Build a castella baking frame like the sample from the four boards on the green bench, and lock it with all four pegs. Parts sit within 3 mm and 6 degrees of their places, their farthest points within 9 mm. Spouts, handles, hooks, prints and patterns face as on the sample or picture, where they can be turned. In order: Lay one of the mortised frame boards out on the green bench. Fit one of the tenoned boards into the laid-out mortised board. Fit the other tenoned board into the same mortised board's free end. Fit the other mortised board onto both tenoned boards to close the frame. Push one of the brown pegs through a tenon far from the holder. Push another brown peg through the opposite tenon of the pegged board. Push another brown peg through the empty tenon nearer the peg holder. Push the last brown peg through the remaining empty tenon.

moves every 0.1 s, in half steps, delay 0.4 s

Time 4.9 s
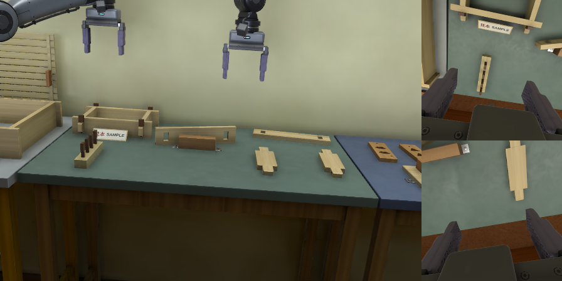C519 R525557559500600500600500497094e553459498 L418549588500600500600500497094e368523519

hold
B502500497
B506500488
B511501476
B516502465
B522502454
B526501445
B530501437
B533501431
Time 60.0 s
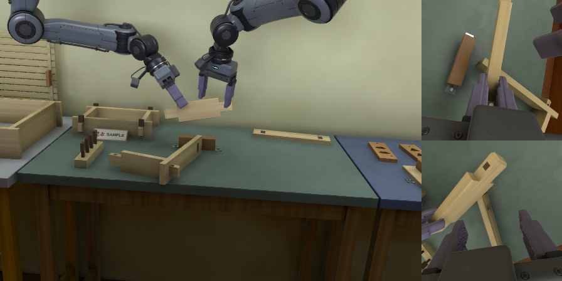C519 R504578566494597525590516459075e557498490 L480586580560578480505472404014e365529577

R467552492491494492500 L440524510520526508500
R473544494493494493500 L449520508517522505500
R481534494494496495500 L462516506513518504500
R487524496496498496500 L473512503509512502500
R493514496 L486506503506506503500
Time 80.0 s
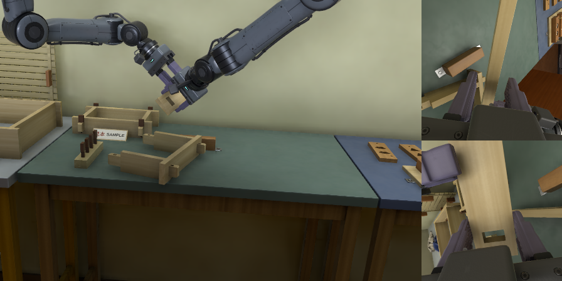C519 R472580577448559562566574486058e560493502 L479573596571569489558433454041e374530552

hold
L500502500500500500460
L500502500500500500460
L500500500500500500460
hold
L500500500500500500462
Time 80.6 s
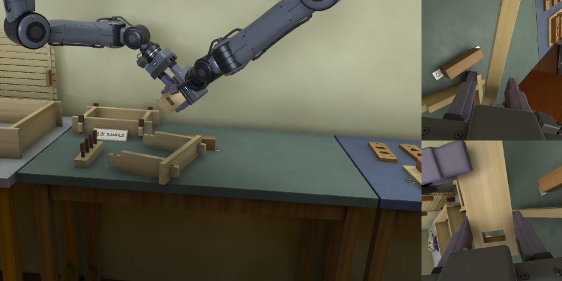C519 R472580577448559562566574486058e560493502 L480574595571569489558433454041e375530552

hold
hold
hold
hold
hold
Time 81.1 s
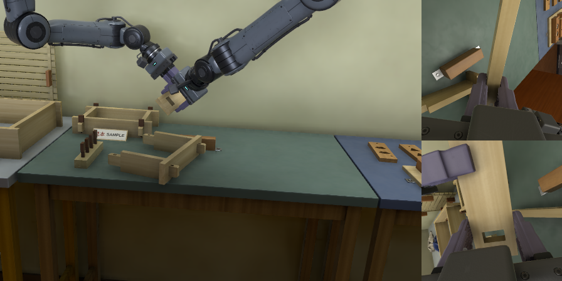C519 R472580577448559562566574486058e560493502 L480574595572569489558433454015e375530552

R500500500500500500517
hold
L500500500501500501500
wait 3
R503496497
R507492490
R512488484499498499500 L500498500
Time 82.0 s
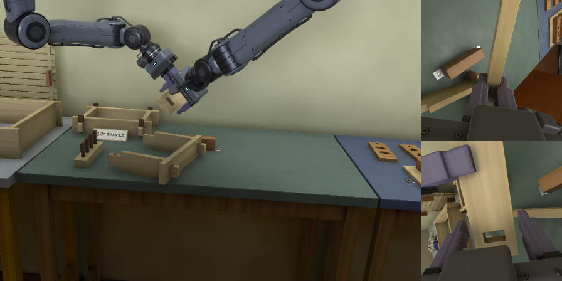C519 R472580577448559562566574486075e560493502 L480575595571570489559433454015e375530552

R516488477497498497500 L497500497
R520488472494500492500 L490502493500498506500
R520492464490500488500 L479504484500496511500
R517500461484500482500e517474508 L468508473504496517500
R512510460481498477500e510486509 L456512465504494522500
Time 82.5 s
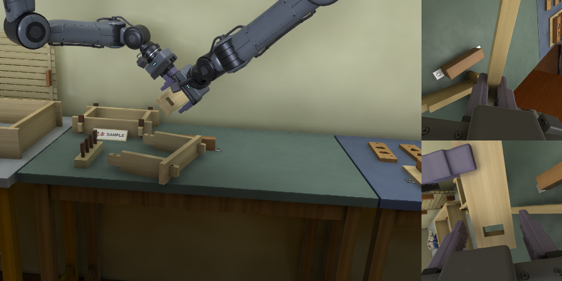C519 R473578574448559561567573486075e562490502 L480574595571570489559433454015e375530552

R510520463479498475500 L444514457503492530500
R507526463478498474500 L435518449504492534500
R507530463476498473500 L431518445504492537500
R508536461476498473500 L430518444504492537500
R508542461476498473500 L433522446504490537500
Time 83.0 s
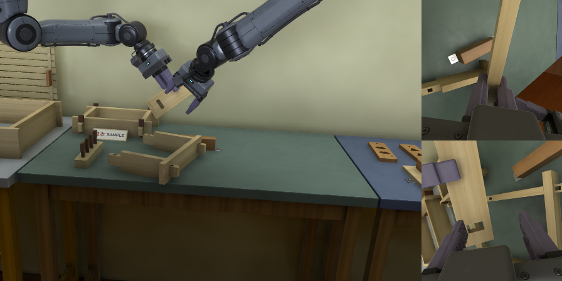C519 R479578564458575551578559478075e566483503 L472577588560580494570444456015e371532547

R508546461476498473500 L433532446504490537500
R507548463476498473500 L434542451504492534500
R508548464478498474500 L440550456503494530500
R507544469479498475500 L450554463503494527500
R507536474484498479500 L462552468502494521500
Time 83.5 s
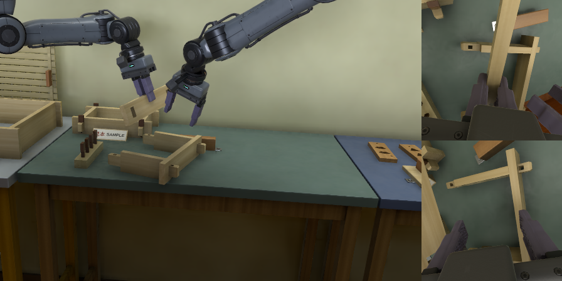C519 R481588553479592532590531469075e562489501 L453582573530595501588473462015e365532536

R505526480487500485500 L472544477502496513500
R504518487491500489500 L481532485500498508500
R502512491 L490518493500500506500
R501504496499500499500
hold
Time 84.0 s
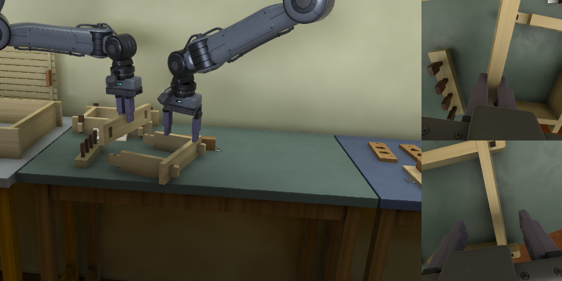C519 R483600545500599514594505467075e553501499 L440596563505600505594497467015e356531539

L499500499
hold
hold
R501506501500500500460 L501504501
R501512501500500500460 L500510500
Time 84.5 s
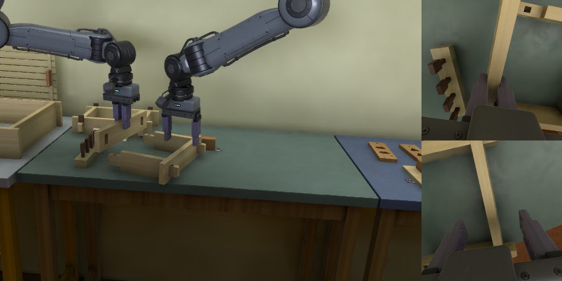C519 R483602543504599511594500467075e550503499 L438599561502600506594500467015e354531542

R500518503500500500460 L499518501
R500526503 L499526501
R500532503500498500500 L500534500
R502532504500498500467 L500538497e502494540
R502528504 L499534499e503494535
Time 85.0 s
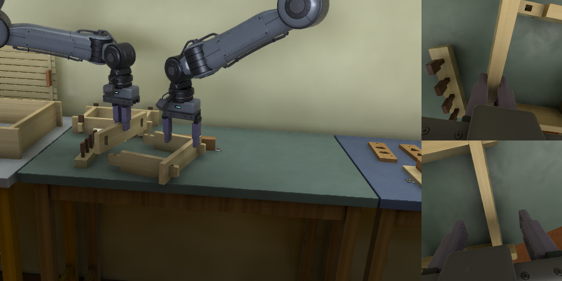C519 R484603543504599511594500467075e550504499 L438601561502600506594500467015e354531544

R500524503 L500528500
R500516500 L501520499
R500508500 L501514499
L500506500500498500500
hold
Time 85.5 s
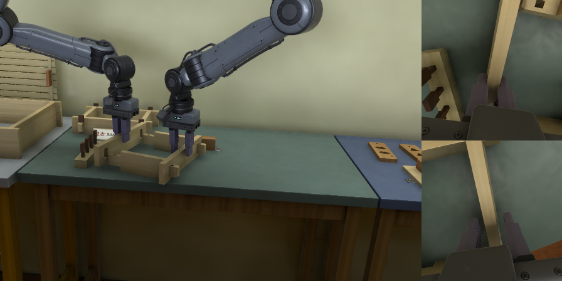C519 R484611544504599511595500468034e547507499 L437610561502600506594500467015e354529553

hold
hold
R500500500500500500466
hold
hold
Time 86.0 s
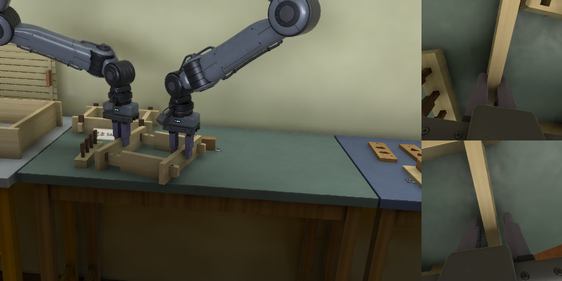C519 R484613545504599511595500468034e545508499 L437613561502600506595500468015e355529555

hold
hold
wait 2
L503500500
hold
L506500500
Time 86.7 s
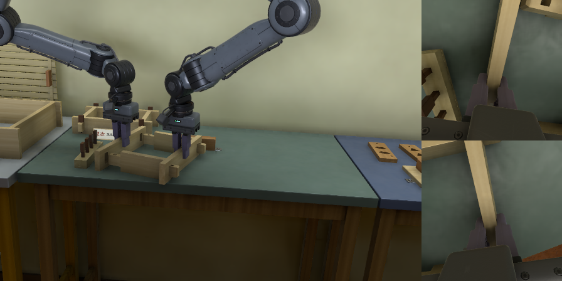C519 R484613545504599511595500468015e545508499 L437613561502600506595500468015e354529555

L508500497
L511502497
L511502497
L511502497
L510502495
L508502497
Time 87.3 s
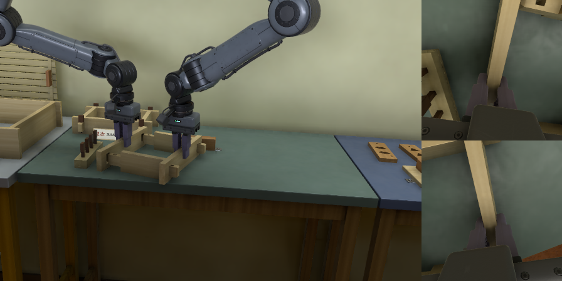C519 R484613545504599511595500468015e545508499 L439613560502600506595500468015e356529555

L506502497
L506502497
hold
hold
L508502497
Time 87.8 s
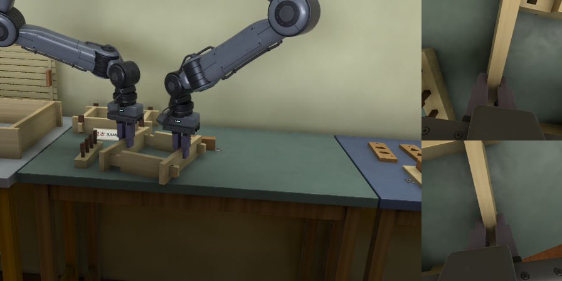C519 R484613545504599511595500468015e545508499 L441613560501600506595501468015e358529554

L514502494
R500500500 L524502489497500497500
L529502489
L525502490
L519502491
L512502492
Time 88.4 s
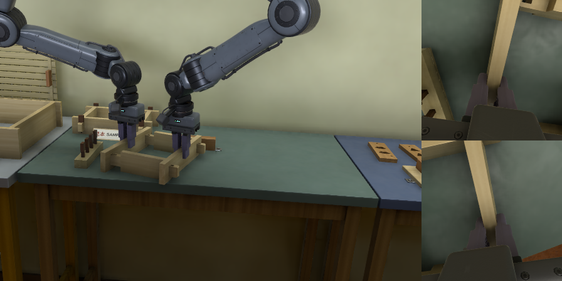C519 R484613545504599511595500468015e545508499 L442613559501600506595501468015e359530554

hold
hold
L508502497
R497500500500500503500 L513502495
R493500502502500504500 L518502492498500493500
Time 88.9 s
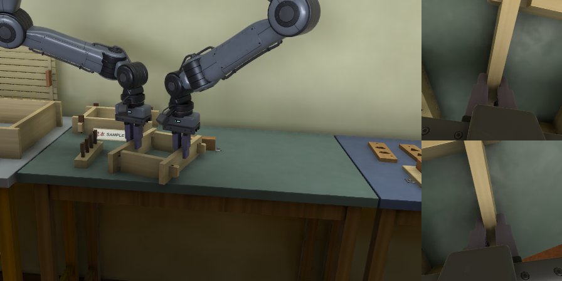C519 R484613545504599511595500468015e545508499 L447613558502600506595500468015e363530554

R486500503503498508500 L521502492497500492500
R480500507503498511500 L521500492497500489500
R478500507505500513500 L525500490495500487500
hold
hold
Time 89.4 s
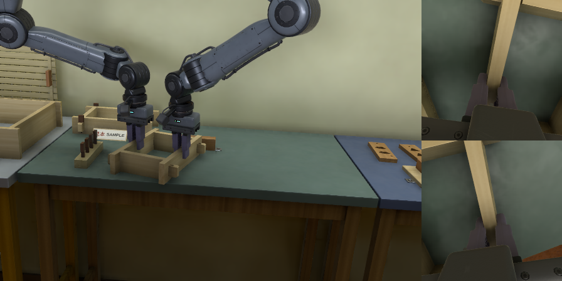C519 R484613545503599511595501467015e545508499 L449613557502600505595499468015e365530554

R485500505502500507500 L520500493497500492500
R490500502500500503500 L513500495498500496500
R496500502500500500500 L508500497499500499500
R500500500500500500500 L504500498500500500500
R500498500500500500500
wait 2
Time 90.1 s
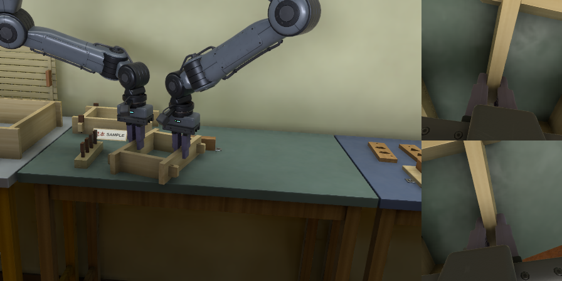C519 R483613545503599511595501468015e545508498 L449613557503600505595499468015e364530554

L500500500500500500500
hold
hold
R500500500
R500500500500500500510 L501500499500500500519
R500500500500500500509
hold
L500500500
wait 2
